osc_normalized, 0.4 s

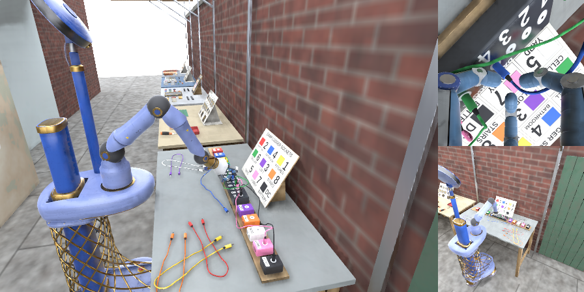R 649 41 931, 70 35 -62, 54 30 79, 26, tips 0 -23 133, 18 10 132, -17 10 132. Base. Camera 344 -1199 1618, 17 91 -38, 98 -19 -2

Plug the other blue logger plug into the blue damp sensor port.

[-0.154, -0.133, 0.267, -0.330, -0.007, 0.128, 0.64, 0.000, 0.014, -0.004, 0.000, 0.000, 0.000, 0.000, 0.000, 0.000, 0.000, 0.000, 0.000]
